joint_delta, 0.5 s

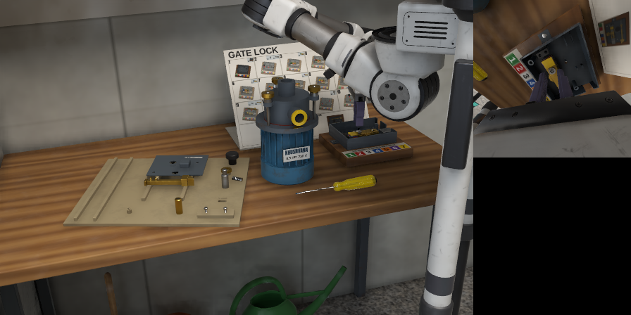R joints 8 113 106 116 75 66 34, 444 -389 96, 0 0 -100, 47 -88 0, 21. Torso joints 665. Base. Camera 10 1050 663, 46 -79 -41, -88 -48 -5

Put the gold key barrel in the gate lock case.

R418464406369473630659505 B500500500
